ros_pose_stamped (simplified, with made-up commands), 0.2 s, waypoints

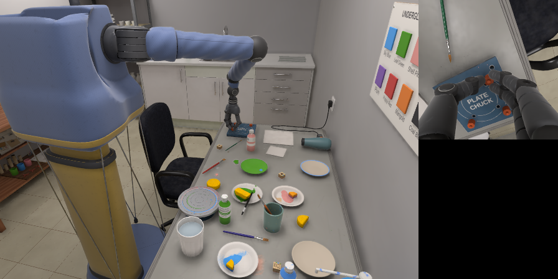R 745 -474 786, -1 0 -100, 42 91 0, 6, tips 0 -17 176, 15 10 177, -15 13 178. Base. Camera -872 -892 1605, 82 30 -48, 33 -94 -4
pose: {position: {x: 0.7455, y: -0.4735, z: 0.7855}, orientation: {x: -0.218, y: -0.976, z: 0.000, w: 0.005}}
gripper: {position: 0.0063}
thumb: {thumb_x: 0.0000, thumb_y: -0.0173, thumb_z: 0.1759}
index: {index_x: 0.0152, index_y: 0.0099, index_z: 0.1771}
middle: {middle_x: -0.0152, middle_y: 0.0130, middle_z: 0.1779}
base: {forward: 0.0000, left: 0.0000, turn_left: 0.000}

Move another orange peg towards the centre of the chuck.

pose: {position: {x: 0.7453, y: -0.4737, z: 0.7777}, orientation: {x: -0.218, y: -0.976, z: 0.000, w: 0.005}}
gripper: {position: 0.0000}
thumb: {thumb_x: 0.0000, thumb_y: 0.0075, thumb_z: 0.1640}
index: {index_x: 0.0152, index_y: -0.0074, index_z: 0.1684}
middle: {middle_x: -0.0152, middle_y: -0.0077, middle_z: 0.1680}
